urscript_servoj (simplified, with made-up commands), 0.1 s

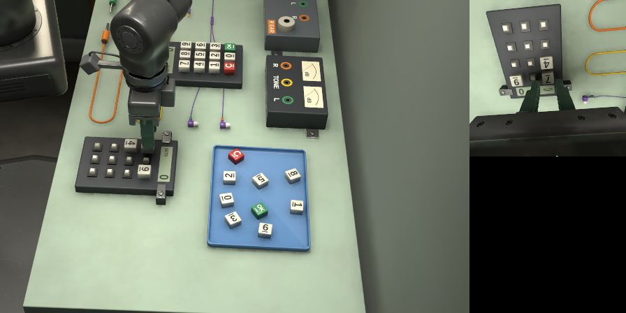R joints 43 42 110 0 27 -28, 290 -304 63, 0 0 -100, 27 96 0, 26. Torso joints 498. Camera 167 -1155 954, 21 64 -74, 97 -26 5
servoj([0.7512, 0.7399, 1.9248, 0.0033, 0.4716, -0.4857])
rq_move(195)
set_torso([0.498])

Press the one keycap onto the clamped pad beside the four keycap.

servoj([0.7478, 0.7284, 1.8582, 0.0037, 0.5511, -0.4738])
rq_move(188)
